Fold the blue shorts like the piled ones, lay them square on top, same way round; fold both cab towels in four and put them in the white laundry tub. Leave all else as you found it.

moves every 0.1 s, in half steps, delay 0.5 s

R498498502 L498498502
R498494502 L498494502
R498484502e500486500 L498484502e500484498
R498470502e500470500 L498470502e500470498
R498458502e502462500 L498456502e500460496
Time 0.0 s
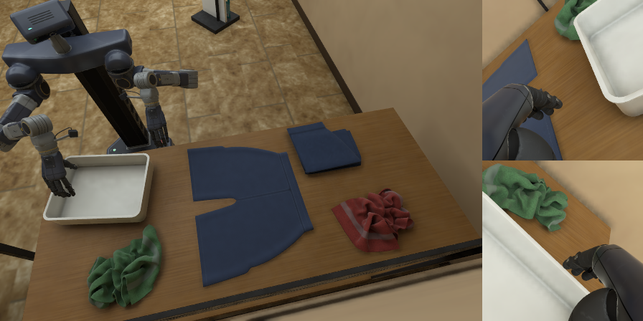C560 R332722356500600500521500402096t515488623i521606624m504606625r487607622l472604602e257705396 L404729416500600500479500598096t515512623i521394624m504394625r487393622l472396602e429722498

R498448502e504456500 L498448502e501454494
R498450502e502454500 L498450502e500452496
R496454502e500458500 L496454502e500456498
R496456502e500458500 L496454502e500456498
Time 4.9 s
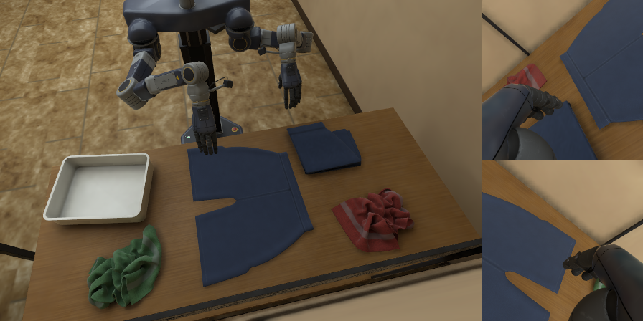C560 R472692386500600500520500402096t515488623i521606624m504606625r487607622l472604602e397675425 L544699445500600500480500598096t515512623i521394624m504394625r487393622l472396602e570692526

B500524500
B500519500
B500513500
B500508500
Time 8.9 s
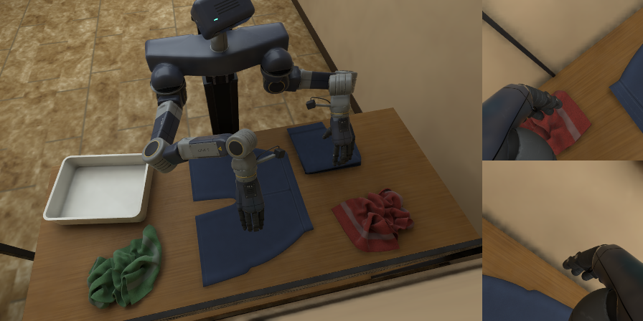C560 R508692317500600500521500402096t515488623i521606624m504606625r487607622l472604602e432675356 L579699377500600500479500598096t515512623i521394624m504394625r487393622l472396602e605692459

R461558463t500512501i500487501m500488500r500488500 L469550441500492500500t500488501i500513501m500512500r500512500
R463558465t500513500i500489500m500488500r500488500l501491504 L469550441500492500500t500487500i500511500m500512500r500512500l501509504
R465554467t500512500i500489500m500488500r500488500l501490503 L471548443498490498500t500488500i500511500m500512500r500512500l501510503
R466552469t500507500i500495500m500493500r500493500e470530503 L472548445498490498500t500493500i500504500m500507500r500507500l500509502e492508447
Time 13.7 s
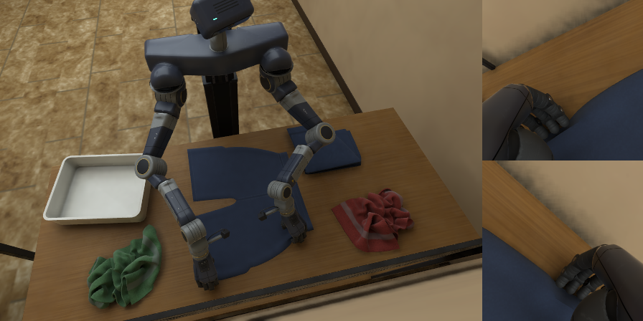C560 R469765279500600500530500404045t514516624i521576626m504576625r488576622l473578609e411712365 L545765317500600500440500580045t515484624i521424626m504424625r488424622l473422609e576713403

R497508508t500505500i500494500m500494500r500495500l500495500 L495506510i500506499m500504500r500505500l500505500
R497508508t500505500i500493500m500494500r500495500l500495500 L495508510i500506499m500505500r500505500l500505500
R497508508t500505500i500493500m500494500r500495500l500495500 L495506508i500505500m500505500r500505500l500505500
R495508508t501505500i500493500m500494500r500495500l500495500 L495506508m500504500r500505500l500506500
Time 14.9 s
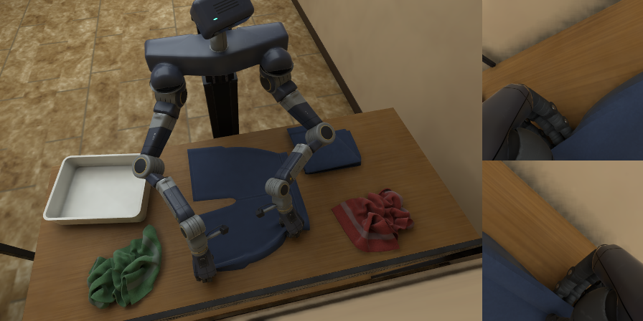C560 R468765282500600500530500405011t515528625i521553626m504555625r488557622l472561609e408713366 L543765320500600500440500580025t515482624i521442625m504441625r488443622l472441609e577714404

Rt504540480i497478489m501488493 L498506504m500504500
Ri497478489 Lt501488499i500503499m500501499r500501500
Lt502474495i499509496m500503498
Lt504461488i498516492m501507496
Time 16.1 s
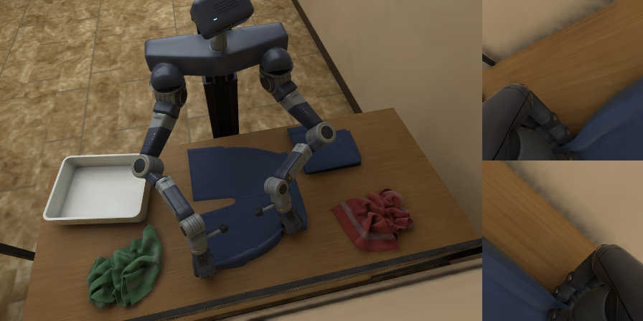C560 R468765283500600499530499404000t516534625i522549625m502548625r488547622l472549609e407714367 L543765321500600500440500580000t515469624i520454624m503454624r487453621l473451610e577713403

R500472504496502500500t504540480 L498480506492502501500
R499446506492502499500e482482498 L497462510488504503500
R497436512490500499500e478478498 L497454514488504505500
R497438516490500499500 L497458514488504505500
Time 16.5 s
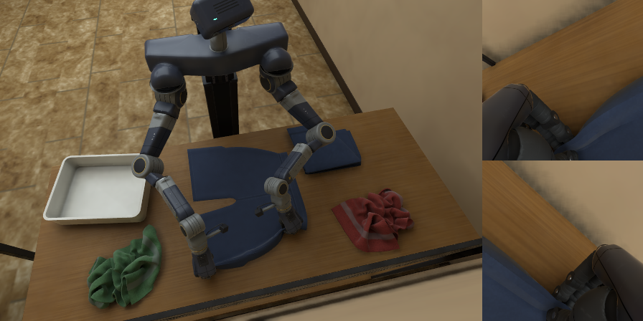C560 R468765283500600499530499405000t516534625i522549625m504548626r488547622l472549609e407714367 L543765321500600500440500580000t515468623i521453624m504454625r488453621l473451610e577713403

R496442518492500499500 L499462514488504503500
R494444518492502499500 L499466514488504503500
R494446522492502499500 L497466516488506503500
R494448524490500499500 L496466518488506501500
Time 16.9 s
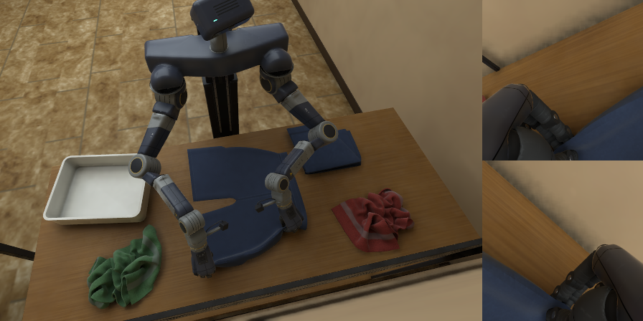C560 R468757283500600495529496404000t516534625i522549625m505549626r488547622l472549609e404712367 L542760321499600494441504581000t515468623i521453624m504454625r488453621l473451610e579713406

R494448528490500499500e478486504 L496466520488506501500e517494517
R495450530492502499500 L496468522490506503500
R493452532492502499500 L496470522490506501500
R493452534492500497500 L496470522488506501500
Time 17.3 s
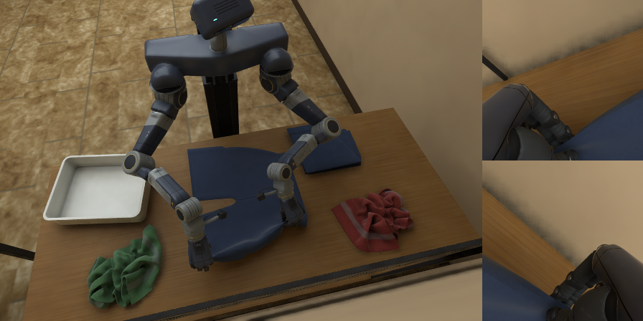C560 R467746286500599489528489405000t516534625i522549625m505549626r488547622l472549609e399710368 L542753324496599485443510582000t515468623i521453625m504454625r488453621l473451610e583713410

R491454535492500497500 L496472526488504501500
R491458537492502499500 L494472528490506501500
R490460541492502499500e481490508 L494474528490506501500
R490460543492500499500e479490510 L494476528490506501500
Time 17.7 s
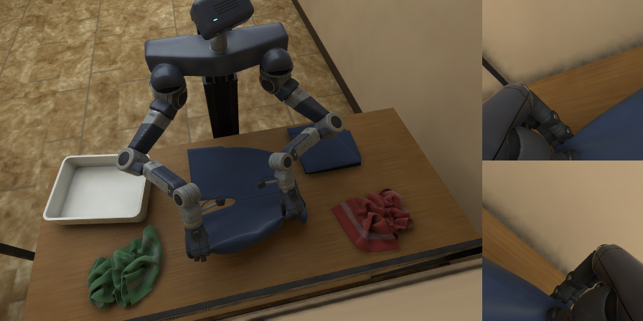C560 R466735292501598482527482405000t516534625i522549625m505549626r488547622l472549609e394707369 L541745327493597477447516583000t515468623i521453625m504454625r488453621l473451610e588712415

R492462544490500499500e481494510 L493476530490506499500
R490466545490502497500 L493478532490506499500e510498523
R490468547492502497500 L493480532490506499500e510500525
R490470547492502499500 L495480532490506499500e510502529
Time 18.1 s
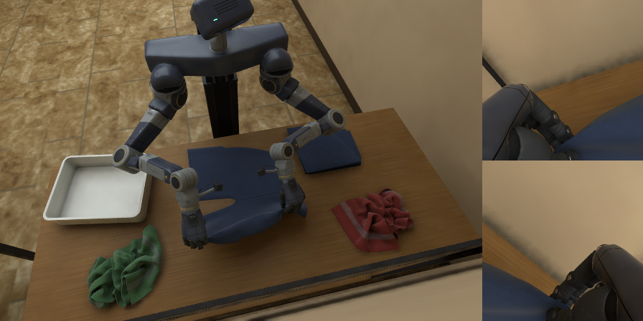C560 R464723300502597475526475407000t516534625i522549625m505549626r488547622l472549609e390707372 L540738333491594468451524584000t515468623i521453625m504454625r488453621l473451610e590713421

R488472549492500499500 L493482534490506499500e508504529
R490478543494500499500 L494486528492504499500
R494490524 L497492516
R499496506
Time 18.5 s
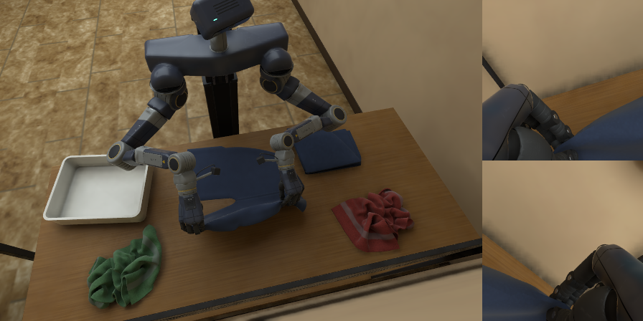C560 R462715310503594467525468409000t516535625i522549625m505549626r488547622l472549609e385705375 L538733339490591461455531584000t515468623i521453625m504453625r488453621l473451610e593714427

hold
hold
hold
L498498504
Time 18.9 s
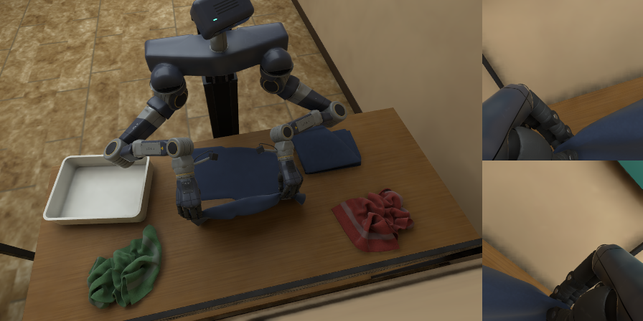C560 R460710319504592462524462411000t516535625i522549625m505549626r488547622l472549609e381705377 L537729345489589455458537583000t515468623i521453625m504453625r488453621l473451610e595715433

R499496506 L498498504
L500498504
L500498504
hold
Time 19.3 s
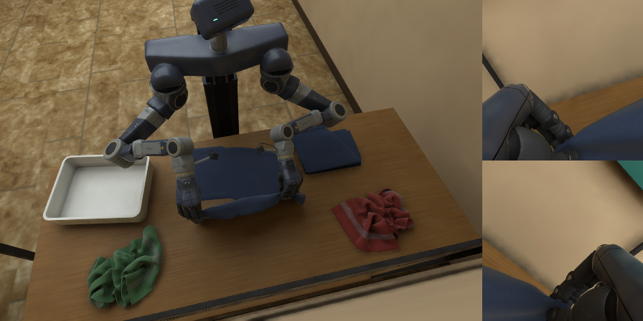C560 R460710319503593463524463410000t516535625i522549625m505549626r488547622l472549609e381705377 L537729345489589456458536583000t515468623i521453625m504453625r488453621l473451610e595715433

hold
hold
hold
R500498500 L500498500 B499500500
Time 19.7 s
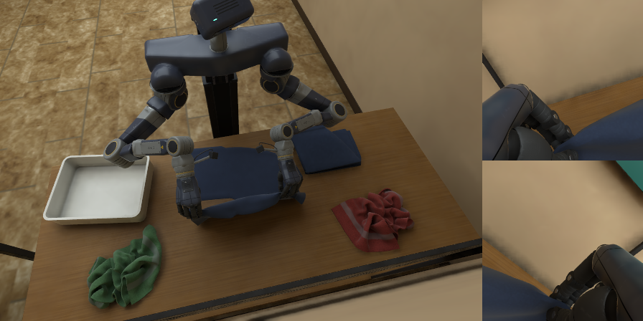C560 R460710319503593463524463410000t516535625i522549625m505549626r488547622l472549609e381705377 L537729345489589456458536583000t515468623i521453625m504453625r488453621l473451610e595715433

R500498498 L500498498 B498500500
R500498496 L500498496 B497500500
R500498496 L501498494 B496500500
R502498494 L502500494 B496500500
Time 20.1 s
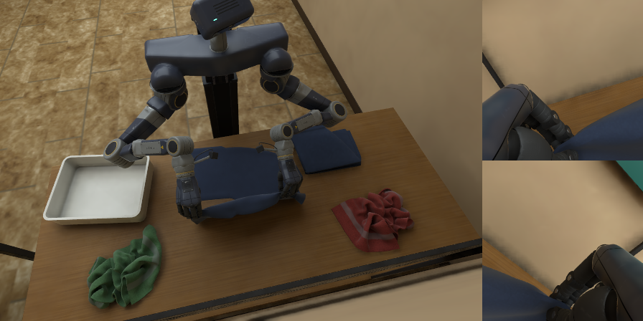C560 R460710319503593463524463410000t516535625i522549625m505549626r488547622l472549609e381705377 L537729345489589456458536583000t515468623i521453625m504453625r488453621l473451610e595715433

R503498492 L503498492 B495500500
R501500488 L503498488 B493500500
R501498488 L503498488 B492500500
R503496488 L503498488 B492500500
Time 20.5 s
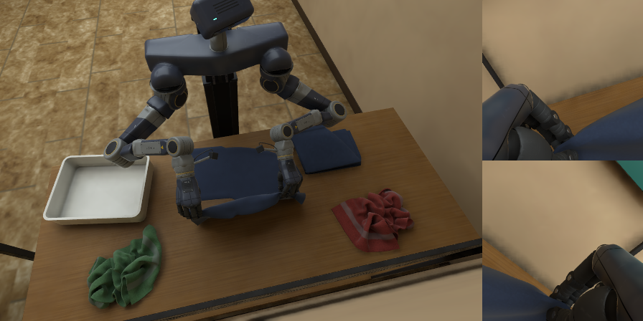C560 R460710319503593463524463410000t516535625i522549625m505549626r488547622l472549609e381705378 L537729345489589456458536583000t515468623i521453625m504453625r488453621l473451610e594715433

R503498486 L503498486 B492500500
R506500482 L504500482e503494492 B491500500
R506500480 L506500480e501490490 B490500500
R504498482 L506498480 B489500500
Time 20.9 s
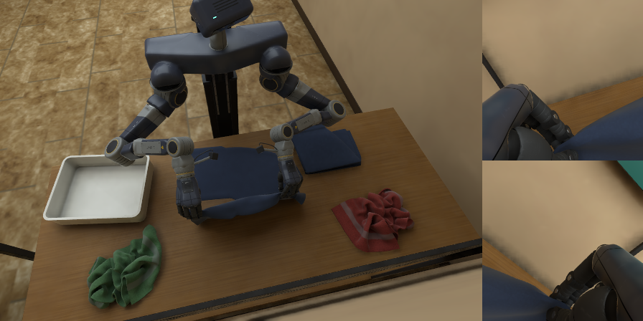C560 R460710319503593463524463410000t516535625i522549625m505549626r488547622l472549609e382705379 L537729345489589456458536583000t515468623i521453625m504453625r488453621l473451610e594715435

R504498480 L504496480 B488499500
R506498478 L504498478 B487499500
R504498476 L504498478 B487500500
R504498476e509492491 L506498476 B486500500
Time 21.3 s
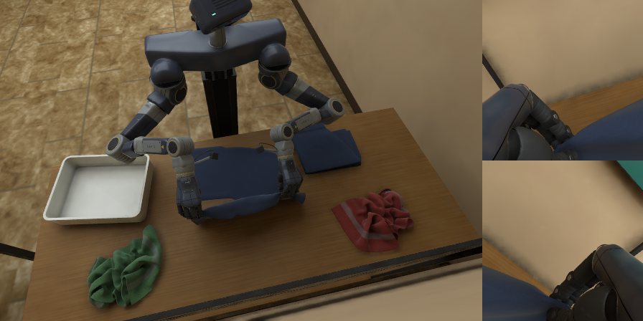C560 R460710319503593463524463410000t516535625i522549625m505549626r488547622l472549609e382704382 L537729345489589456458536583000t515468623i521453625m504453625r488453621l473451610e593714437

R508498475e507490491 L508498475 B486500500
R506498474 L506498474498500500500 B485500500
R504498472 L506498472 B485500500
R506496472 L506498472e499488484 B485500500
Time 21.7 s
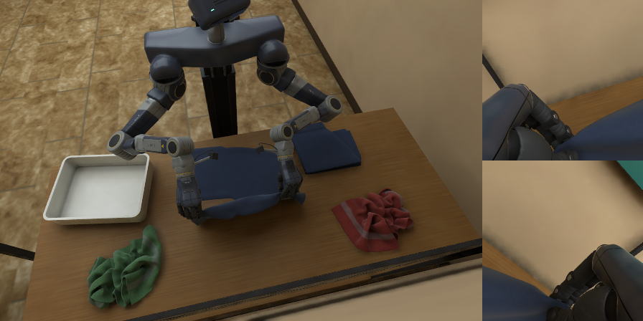C560 R460710319503593463524463410000t516535625i522549625m505549626r488547622l472549609e383704385 L537729345489589456458536583000t515468623i521453625m504453625r488453621l473451610e591713439

R506496472 L506498472 B484500500
R507498470 L507498470 B484500500
R506498472 L507496470 B484500500
R507498470 L509498471 B483500500
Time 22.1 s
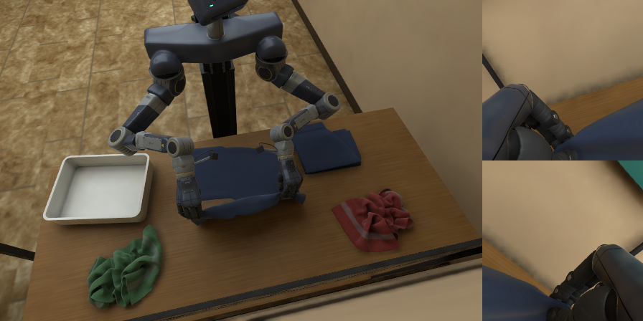C560 R460710319503593463524463410000t516535625i522549625m505549626r488547622l472549609e384702389 L537729345489589456458536583000t515468623i521453625m504453625r488453621l473451610e589712442

R507498468 L507500470 B483500499
R507496470e515488489 L507498470 B483500499
R507498470e515488489 L507496468 B483500500
R509500471e517492489 L509498471 B483499501
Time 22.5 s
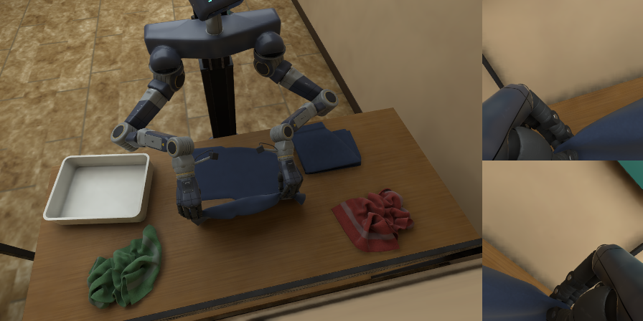C560 R460710319503593463524463410000t516535625i522549625m505549626r488547622l472549609e385701394 L537729345489589455458536583000t515468623i521453625m504453625r488453621l473451610e586710445

R507498470 L507498470 B484499500
R507496470 L507498470e492486479 B484500500
R507498468 L507498470 B484500500
R509498471 L509498471 B484500500
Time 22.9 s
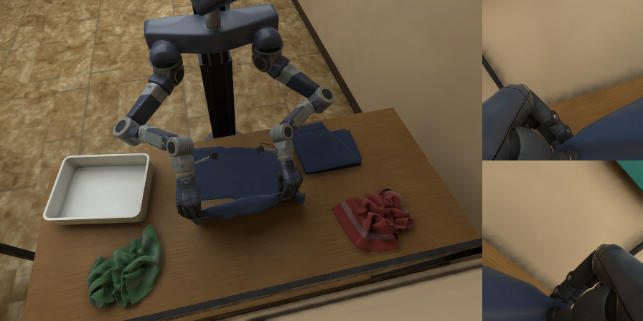C560 R460710319503593463524463410000t516535625i522549625m505549626r488547622l472549609e387699399 L537729345489589456458536583000t515468623i521453625m504453625r488453621l473451610e583709449

R506498472 L507496470 B484500500
R506498472 L506496472 B484500500
R506496474 L506498474 B484500500
R504496474 L506500474 B485500500
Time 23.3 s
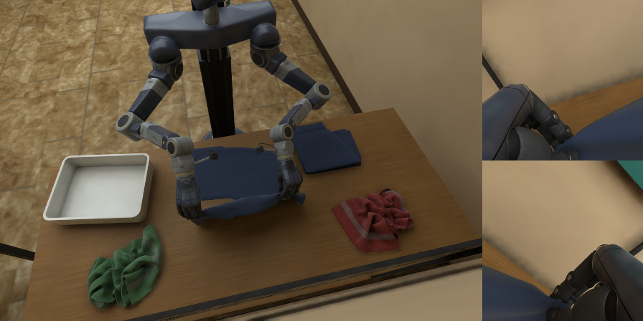C560 R460710319503593463524463410000t516535625i522549625m505549626r488547622l472549609e389697404 L537729344489589456458536583000t515468623i521453625m504453625r488453621l473451610e579706452

R506498474 L506498474 B486500500
R506498474 L506498474e490486481 B486500500
R506498476 L506498476 B486500500
R504498478 L506496478 B487500499
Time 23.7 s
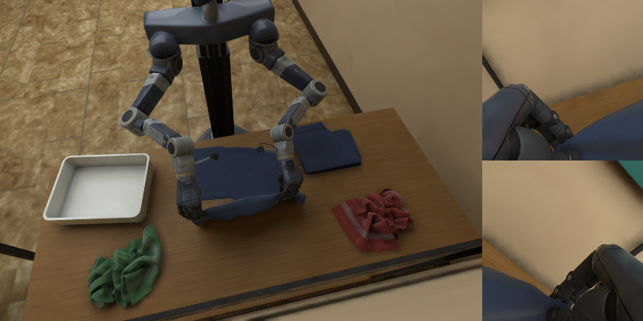C560 R460710319503593463524463410000t516535625i522549625m505549626r488547622l472549609e393696408 L537729344489589455458536583000t515468623i521453625m504453625r488453621l473451610e576705455

R504498480 L504496480 B488500499
R504498480 L504498480 B489500500
R506498482e521486494 L506498480 B489500501
R504498482 L506498482 B490500500
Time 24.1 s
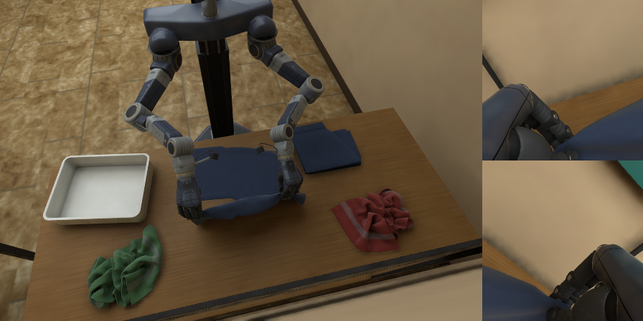C560 R460710319503593463524463410000t516535625i522549625m505549626r488547622l472549609e396694413 L537730344489589455458536583000t515468623i521453625m504453625r488453621l473451610e572703458

R503496486498500500500 L503498486 B491500500
R503496486 L501498486 B492500500
R503500488 L503498486 B492500500
R503500490 L503498490 B493500500
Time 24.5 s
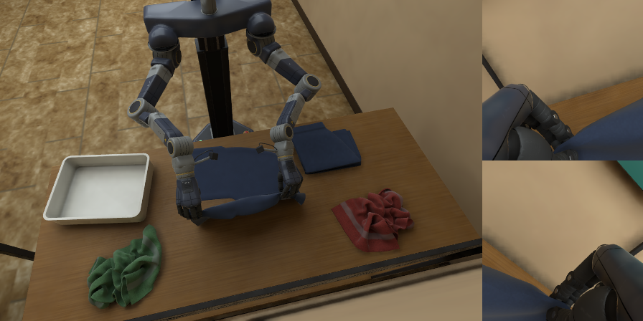C560 R460710319503593463524463410000t516535625i522549625m505549626r488547622l472549609e399693417 L537729345489589456458536583000t515468623i521453625m504453625r488453621l473451610e568702460

R501498492 L501498492 B494500500
R501496494 L503496492 B495500500
R501498494 L502498494 B496500500
R500498496 L500498496 B497500500
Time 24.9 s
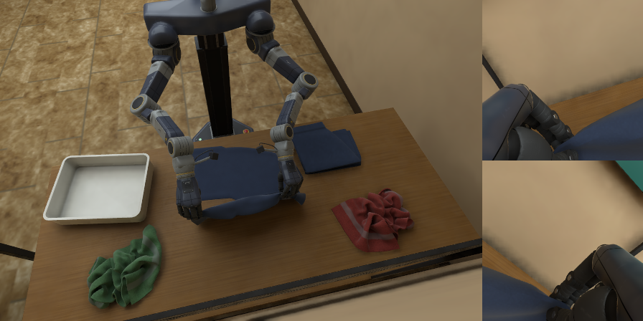C560 R460710319503593462524463410000t516535625i522549625m505549626r488547622l472549609e402690420 L537729344489589455458536583000t515468623i521453625m504453625r488453621l473451610e565701462

R500496498 B497500500
R500496500 L500498500
hold
hold
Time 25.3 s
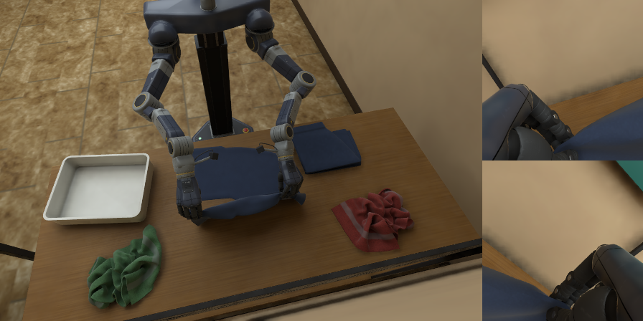C560 R460710319503593462524463410000t516535625i522549625m505549626r488547622l472549609e404690423 L537729345489589455458537583000t515468623i521453625m504453625r488453621l473451610e563700463

L500498502
hold
hold
hold
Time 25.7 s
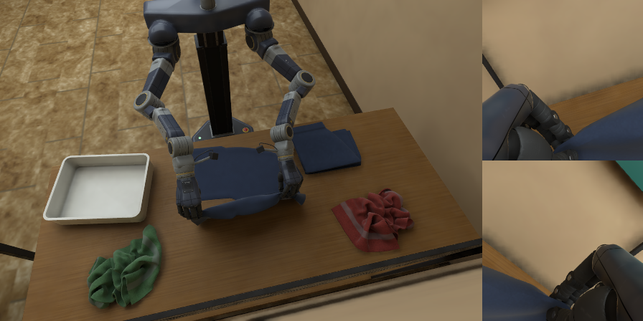C560 R460710319503593462524462410000t516535625i522549625m505549626r488547622l472549609e405689423 L537729345489589455458537583000t515468623i521453625m504453625r488453621l473451610e562700463

hold
hold
hold
hold
hold
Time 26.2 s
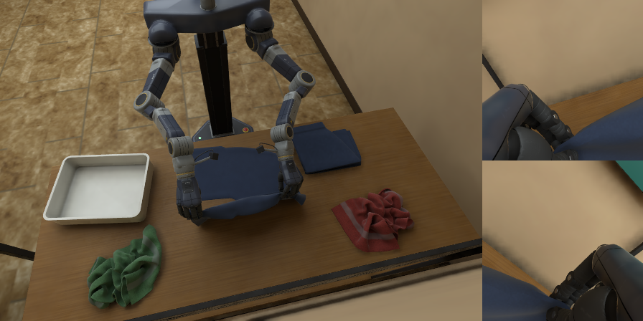C560 R460710319503592462524462410000t516535625i522549625m505549626r488547622l472549609e405689423 L537729345489589455458537583000t515468623i521453625m504453625r488453621l473451610e562700463

hold
hold
hold
hold
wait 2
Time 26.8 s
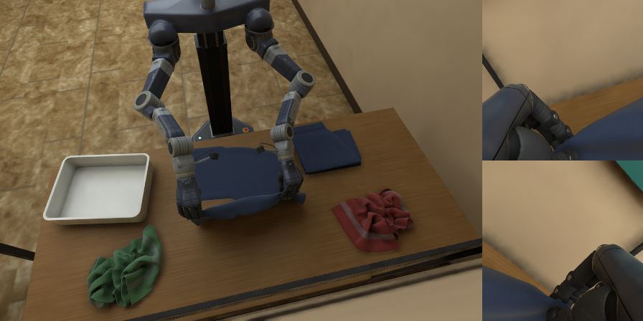C560 R460710319503593462524463410000t516535625i522550625m505549626r488547622l472549609e405689423 L537729345489589455458537583000t515468623i521453625m504453625r488453621l473451610e562700463

R499496508 L498498506
R493490530498500500500 L496492518498504500500
R488482551496502500500 L493488534496506502500
R485480561 L491486539496506502500
R487482561498502498500 L491488537496508500500
R487486559498502498500e459510513 L493490536496508500500
R487492559498502500500e461508513 L493494536496508502500
R485494561 L491496537496508500500
R485496561498502500500 L491496537498508500500e518506526
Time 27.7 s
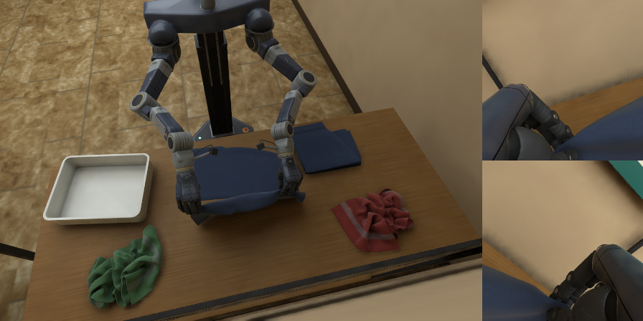C560 R459708324503592461523461411000t516535625i522550625m505549626r488547622l472549609e399691425 L537728348487588454460538584000t515468623i521453625m504453625r488453621l473451610e565701466

R487498561 L493496538498508500500e518502526
R487504561498502500500m500487493 L493500538496508500500e516508525
R487506559 L493502536496508500500
R487508559498500500500 L493504536498508498500
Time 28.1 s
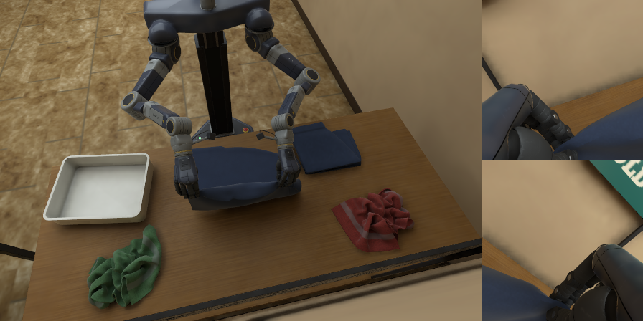C560 R456705337503591458522459412000t516535625i522550625m505549626r488547622l472549609e389694428 L535726356484586452465540584000t515468623i521453625m504454625r488453621l473451610e570704473

R487510557498502498500 L491504535498508498500
R487514557498502498500e474522522 L491506535498508500500
R487518557498502500500e476520522 L491508535496508500500
R487522557498502500500e478524524 L493510536496508498500
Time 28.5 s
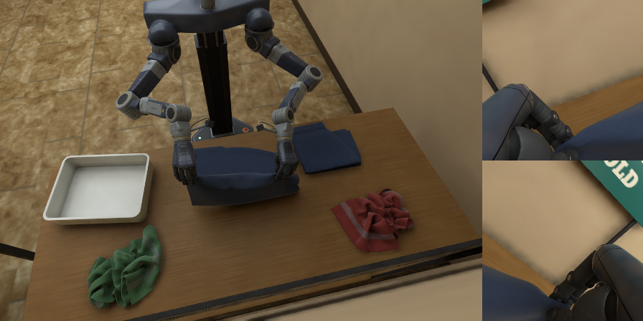C560 R454705350503590456521456412000t516535625i522550625m505549626r488547622l472549609e381698432 L533726364482585451470543585000t516468623i521453625m504454625r488453621l473451610e574706479

R487524555498502500500e480528524 L493512536498508498500
R487526553498502500500e484530525 L491512533498508498500
R488528551498500500500e484530529 L491516533498508496500
R488530549496500500500e485530531 L493516532498508496500
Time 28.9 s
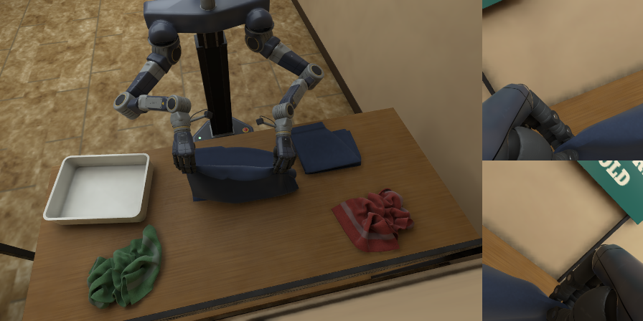C560 R451707363504589454519454413000t516535625i522550625m503549626r488547622l472549609e375703437 L531727371480584450475545586000t516468623i521453625m504454625r488453621l473451610e577709486

R490534547496502498500e487534533 L493518532498508498500
R490538547498502498500e489534533 L493520530498508498500
R490540545498502500500 L491520529498508496500
R488542541498502500500 L494522528499508494500
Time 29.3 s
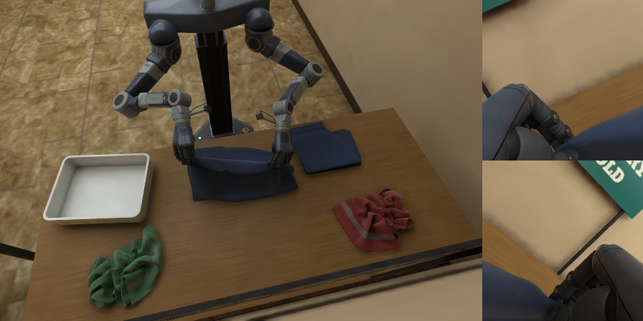C560 R448713375503588452518452414000t516535625i522550625m503549626r488547622l472549609e371710443 L530730379478584450481547586000t516468623i521453625m504454625r488453621l473451610e579712493

R491544539498502498500 L494522528499508494500
R491546537498502498500 L494524526498508496500e502506524
R491548535 L494526524498508496500e500506522
R493550534498500498500 L494528524499506494500e498508520
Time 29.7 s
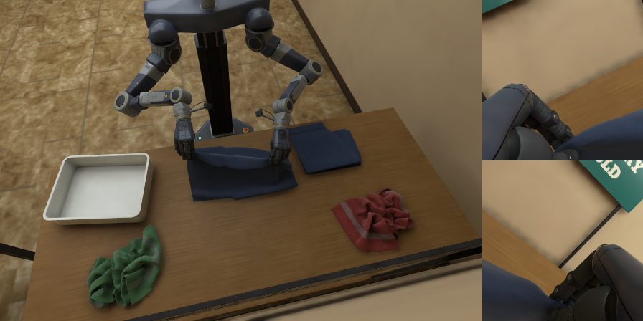C560 R446721385504586450516450415000t516535625i522550626m503549626r488547622l472549609e367717450 L528734385477583450488549586000t516468623i521453625m504454625r488453621l473451610e580715500

R493552530496502498500e488520547 L494528522499506492500
R494552528 L494530522499508494500
R494554524498500498500 L494532520499508494500
R494552522498500498500 L497528516499506492500
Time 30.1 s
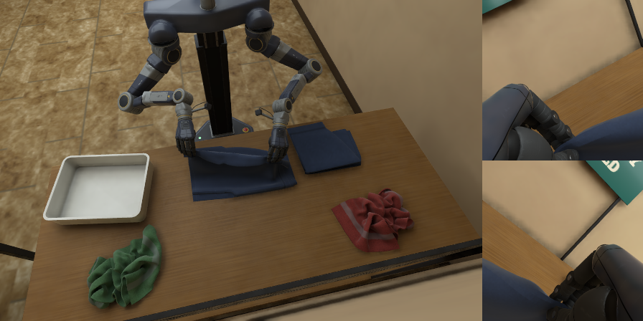C560 R444731394504585448514448416000t516535625i522550626m503549626r488547622l472549609e365726461 L527740391478584450495551586000t516467623i521453625m504454625r488453621l473451610e580717505

R497532514 L497516510t503467485
hold
L500500502
hold
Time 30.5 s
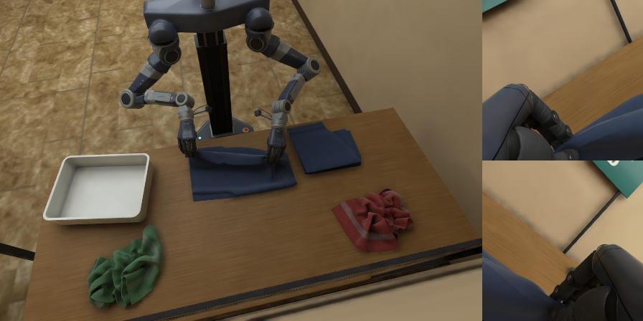C560 R443742400505584446513446417000t516535625i522550626m503549626r488547622l472549609e362730472 L526746396479584450502552586000t516467623i521452625m504454625r488453621l473451610e580720510

hold
hold
L500498502498500500500
R498500500
